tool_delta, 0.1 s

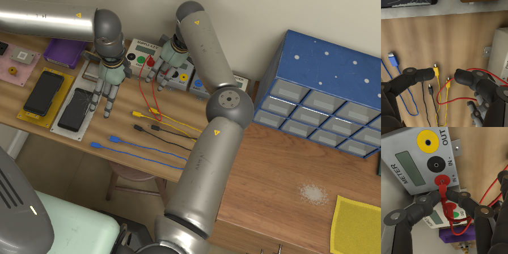R 13 1040 630, -24 97 11, -48 -2 -88, 5, tips 0 -14 143, 23 78 145, 0 8 146, -23 77 145. L -134 1019 537, -1 100 -1, 44 1 90, 24, tips 0 22 129, 23 -103 129, 0 -20 130, -23 -102 129. Base. Camera 1126, 8 92 37, 100 -9 0

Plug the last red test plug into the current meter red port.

R499500504500500500495t500526487i500500500m500458467r500500500 L500500500500500500499t500500500i500500500m500500500r500501501 B500500500
